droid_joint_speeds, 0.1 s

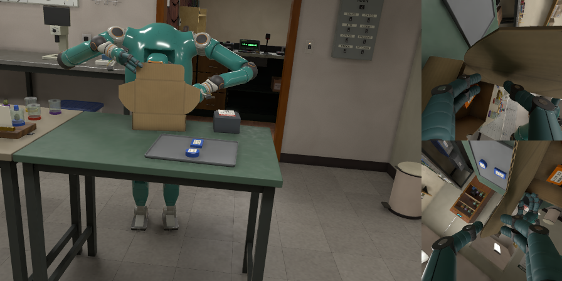R joints 59 55 -29 103 -90 44 34, 578 -74 1097, 47 81 -34, -78 20 -59, 30, tips 0 -24 145, 12 23 147, -12 23 147. L joints 51 61 -49 104 -89 17 -23, 559 96 945, 53 -77 -34, 21 -28 94, 39, tips 0 29 146, 12 -26 146, -12 -28 146. Torso joints 471. Base. Camera 2216 6 1334, -94 14 -32, 12 99 7

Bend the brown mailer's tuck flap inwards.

[-0.07, 0.04, 0.01, 0.11, -0.04, -0.05, -1.14, 0.76, 0.000, 0.000, 0.000, 0.000, 0.000, 0.000, 0.000, 0.000, 0.000, 0.00, 0.00, 0.00, 0.00, 0.00, 0.00, 0.00, 0.64, 0.000, 0.000, 0.000, 0.000, 0.000, 0.000, 0.000, 0.000, 0.000, 0.000, 0.000, 0.000, 0.00]
